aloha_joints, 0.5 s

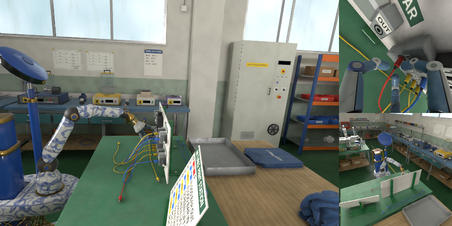R joints -17 22 9 79 -39 42 111, 690 163 115, 73 -9 -67, 22 -90 37, 26, tips 0 -22 133, 18 11 133, -18 10 133. Torso joints 298. Base. Camera 627 -1219 647, 13 96 -24, 99 -12 4
[-0.289, 0.381, 0.150, 1.377, -0.680, 0.740, 1.940, 0.19, 0.000, -0.022, 0.133, 0.018, 0.011, 0.133, -0.018, 0.010, 0.133, 0.298, 0.000, 0.000, 0.000]

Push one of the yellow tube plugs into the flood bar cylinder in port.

[-0.233, 0.319, 0.208, 1.379, -0.577, 0.790, 1.771, 0.19, 0.000, -0.021, 0.133, 0.018, 0.011, 0.133, -0.019, 0.011, 0.133, 0.298, 0.000, 0.000, 0.000]
